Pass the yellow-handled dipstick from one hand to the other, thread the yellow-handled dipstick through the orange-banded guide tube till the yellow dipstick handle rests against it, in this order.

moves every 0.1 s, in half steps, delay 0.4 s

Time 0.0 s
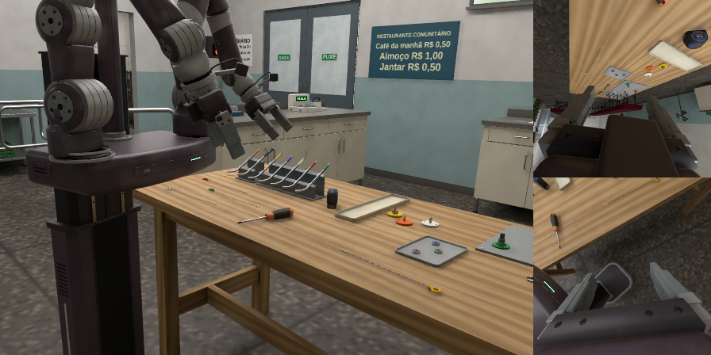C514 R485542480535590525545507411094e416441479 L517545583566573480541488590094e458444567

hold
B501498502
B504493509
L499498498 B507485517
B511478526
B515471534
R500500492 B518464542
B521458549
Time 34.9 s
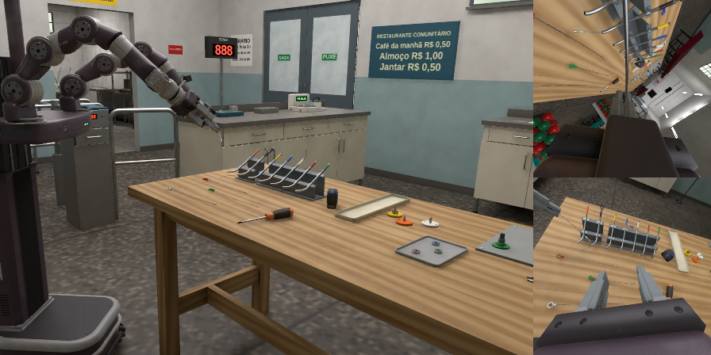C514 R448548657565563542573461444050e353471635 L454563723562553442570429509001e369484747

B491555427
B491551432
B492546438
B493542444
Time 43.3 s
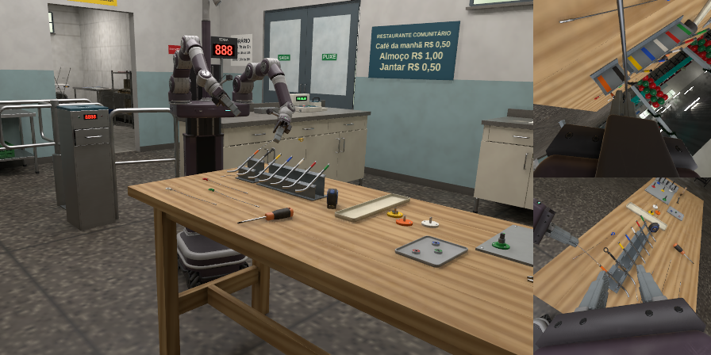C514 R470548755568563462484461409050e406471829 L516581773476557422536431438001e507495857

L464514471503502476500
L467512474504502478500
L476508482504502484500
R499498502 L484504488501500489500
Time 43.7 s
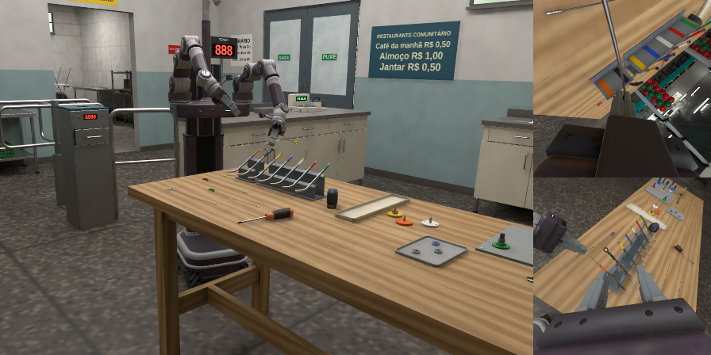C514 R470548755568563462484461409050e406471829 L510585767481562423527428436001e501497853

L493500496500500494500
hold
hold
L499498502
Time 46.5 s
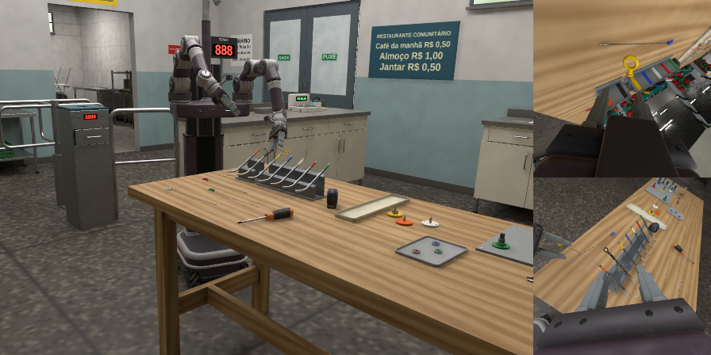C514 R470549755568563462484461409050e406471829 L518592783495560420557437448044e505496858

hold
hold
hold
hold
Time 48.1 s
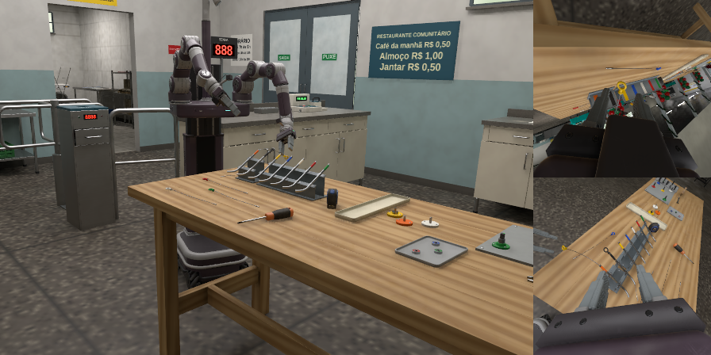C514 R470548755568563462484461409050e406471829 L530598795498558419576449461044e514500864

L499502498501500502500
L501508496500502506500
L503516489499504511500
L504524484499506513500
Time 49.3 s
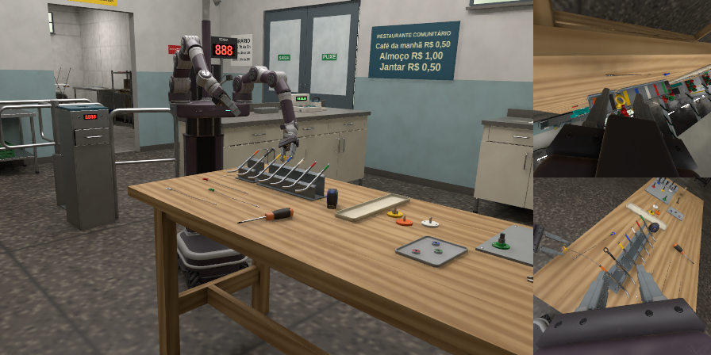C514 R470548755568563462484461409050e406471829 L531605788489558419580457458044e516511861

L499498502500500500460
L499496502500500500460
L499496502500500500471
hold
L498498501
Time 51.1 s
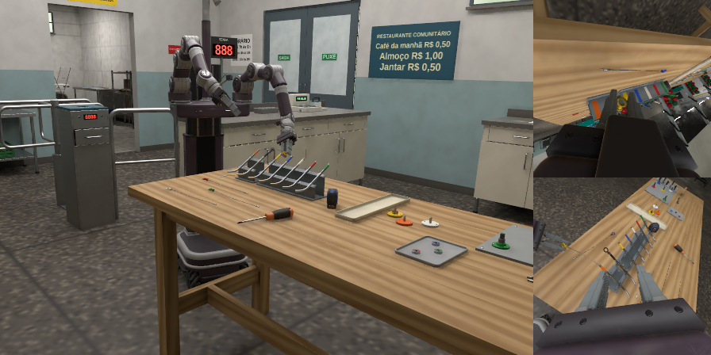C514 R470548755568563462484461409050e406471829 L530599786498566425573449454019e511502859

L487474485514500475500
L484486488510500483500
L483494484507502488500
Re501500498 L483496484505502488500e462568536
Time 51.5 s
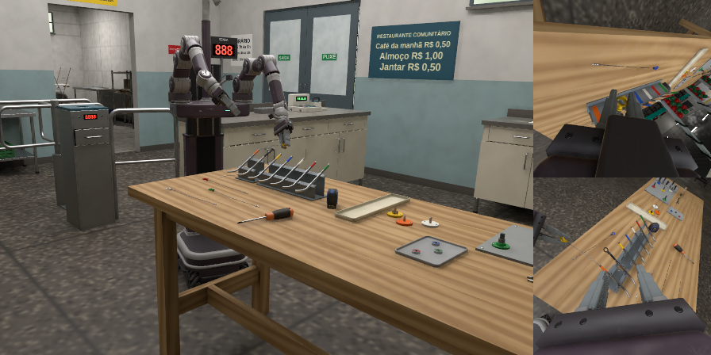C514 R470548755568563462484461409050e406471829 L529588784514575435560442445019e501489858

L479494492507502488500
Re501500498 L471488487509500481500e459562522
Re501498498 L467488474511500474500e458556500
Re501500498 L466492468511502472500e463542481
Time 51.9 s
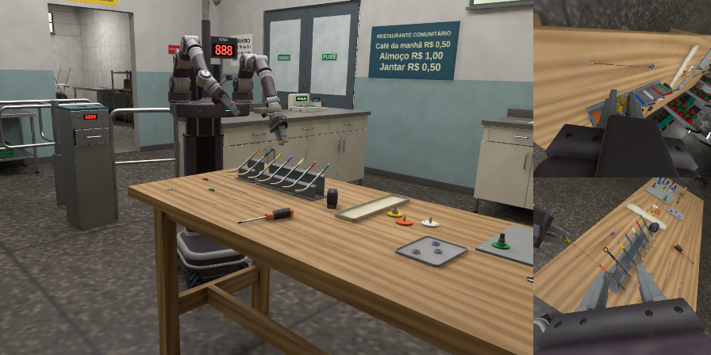C514 R470549755568563462484461409050e406471829 L526585781524577441552439440019e492493861

Re501500498 L467496466505502476500e467530474
Re501500498 L468500470500502477500e470528475
Re501500498 L467504472498504480500e473530479
Re501500498 L467508472496506480500e474534483
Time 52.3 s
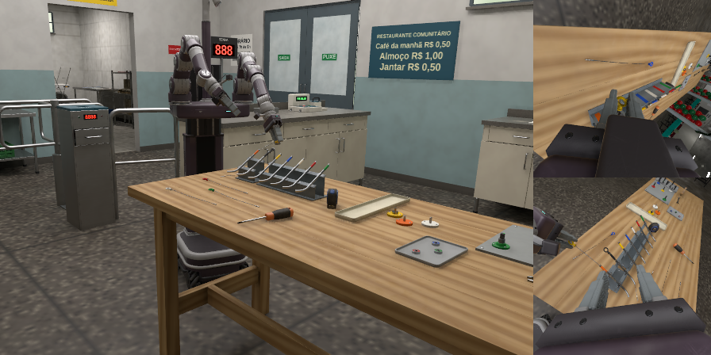C514 R470548756568563462484461409050e407470829 L520583776534578447542437435019e483505866

L469512472493508481500e477536484
Re499502498 L467514472493508483500e479536483
L469512473494508485500e479534485
Re501502498 L475508480492506488500e484528488
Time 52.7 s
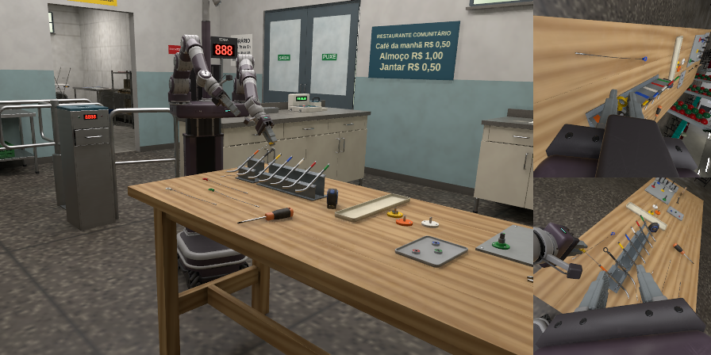C514 R470548755568563462484461409050e407470829 L513584769546572449530433432019e476511861

L484506488493504492500
hold
hold
L499498502
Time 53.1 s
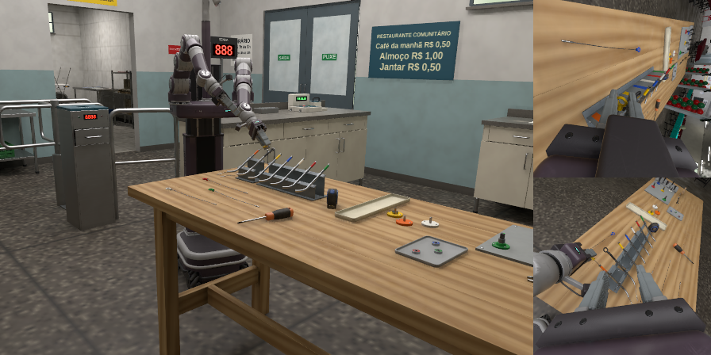C514 R470548755568563462484461409050e407470829 L506587762552564443517427434019e471518857

hold
hold
hold
hold
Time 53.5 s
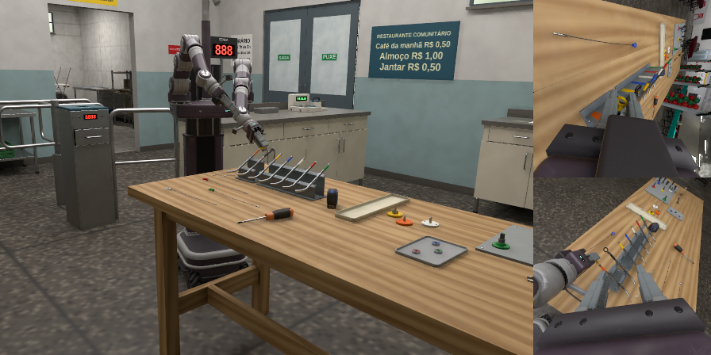C514 R470548755568563462484461409050e407470828 L504588760554560441513425436019e470521857

hold
L501498502
L498500499
L495502497
L493504496e496500487
L493504496e498498486
L493502496e499500488
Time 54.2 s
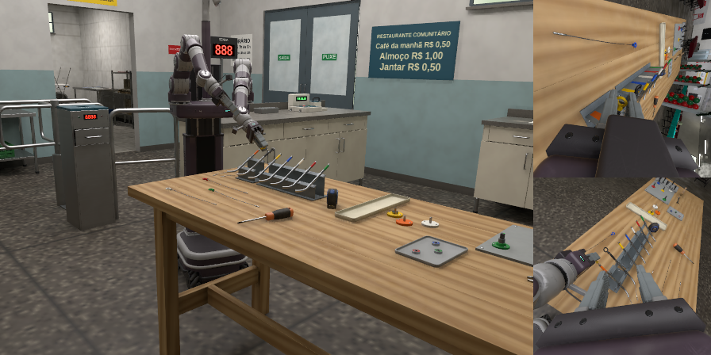C514 R470548755568563462484461409050e407470828 L504588760554560441513425436019e470521857

L495504497e497502490
L501498502500500500500e501502498
hold
hold
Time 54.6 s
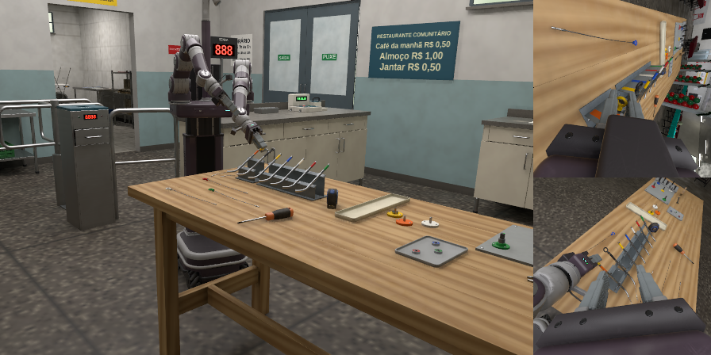C514 R470548755568563462484461409050e407469828 L502589759554560441513425436017e469521855

hold
hold
hold
hold
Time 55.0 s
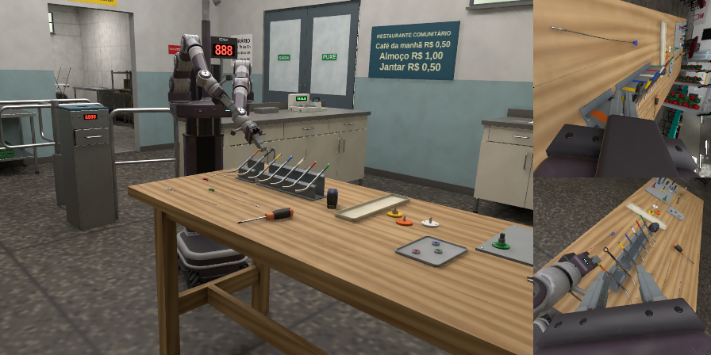C514 R470549755568563462484461409050e407470828 L502589759554560441513425435005e469521854

hold
hold
hold
L499498502500500500539
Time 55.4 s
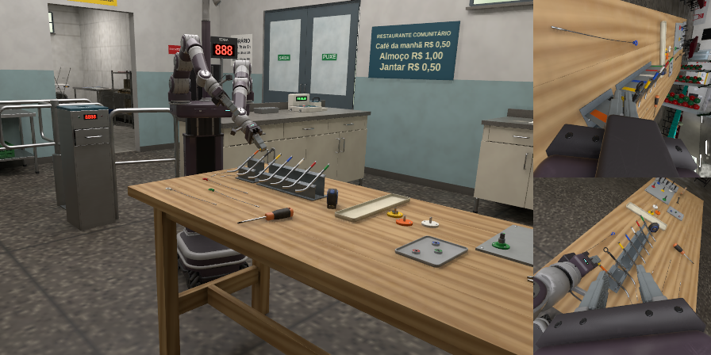C514 R470548755568563462484461409050e407469828 L502589759554560441513425435005e469521854

hold
hold
hold
hold
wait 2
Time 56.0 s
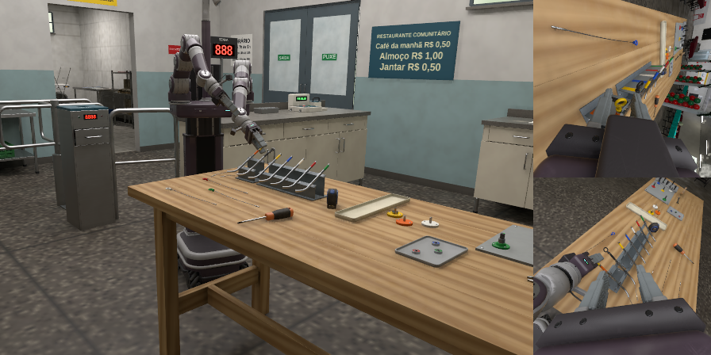C514 R470548755568563462484461409050e407469828 L502589759554560441513425435035e469521854

hold
L498494507
L493488512
L483480521
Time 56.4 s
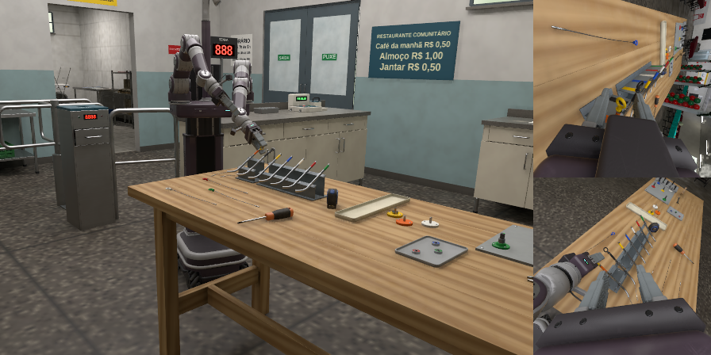C514 R470548755568563462484461409050e407469828 L502589759554560441513425435044e469521854

L473470531
L469462538
L468460540
L470466534
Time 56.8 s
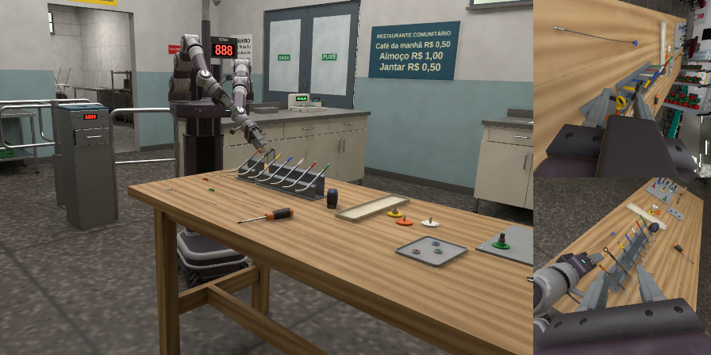C514 R470549755568563462484461409050e407469828 L501588760554560441513425435044e469520855

L480476525
L490486515
hold
hold
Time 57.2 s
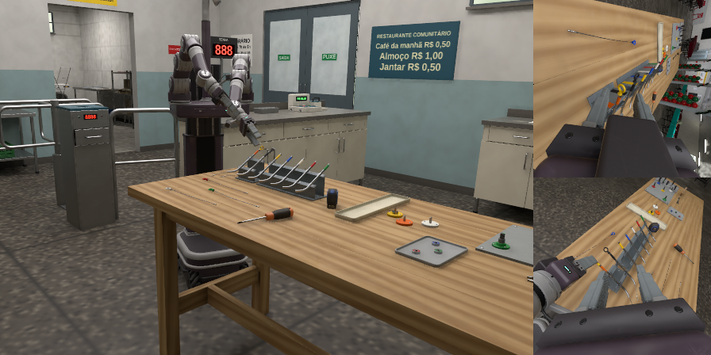C514 R470548755568563462484461409050e407469828 L494580768554560441513425436044e465511861

hold
hold
hold
hold
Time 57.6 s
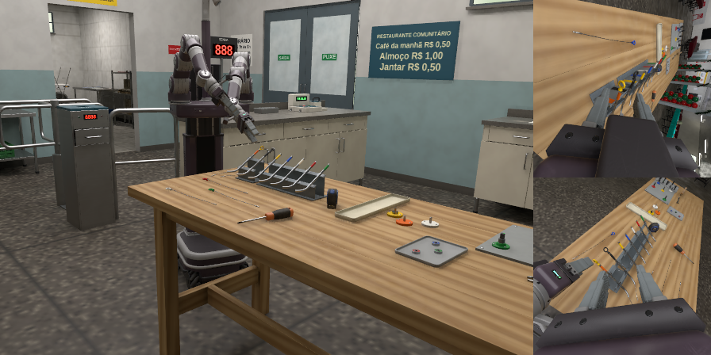C514 R470548755568563462484461409050e407470828 L492578770554560441513425435044e464507864

L501498504
hold
hold
hold
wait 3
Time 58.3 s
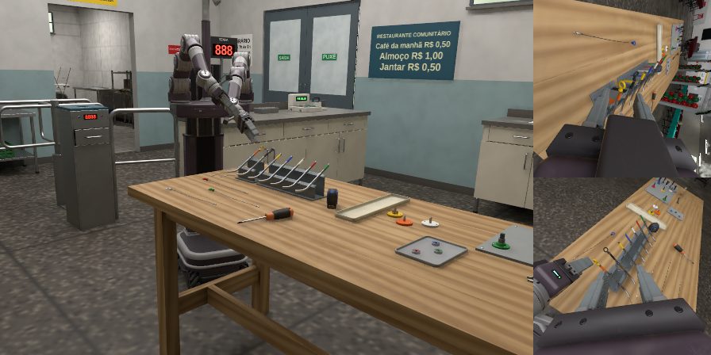C514 R470548755568563462484461409050e407470828 L492578770554560441513425435044e464507864

hold
hold
hold
hold
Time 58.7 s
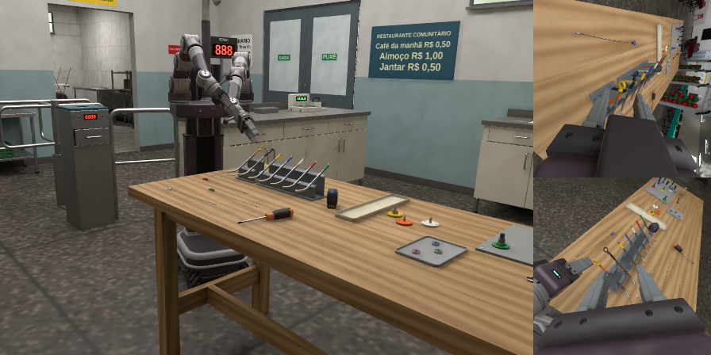C514 R470548755568563462484461409050e407470828 L492578770554560441513425435044e464507864

hold
hold
hold
hold
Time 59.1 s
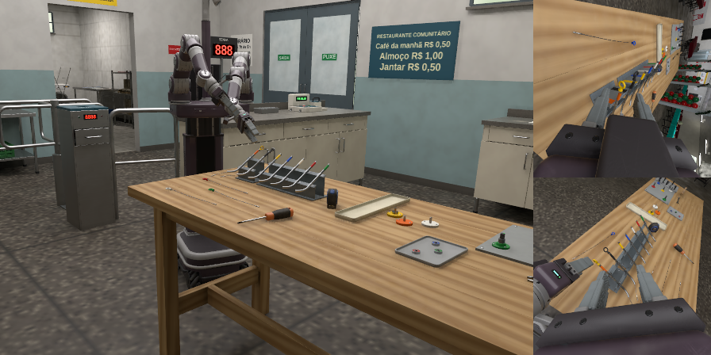C514 R470548755568563462484461409050e407470828 L492578770554560441513425435044e464507864

done
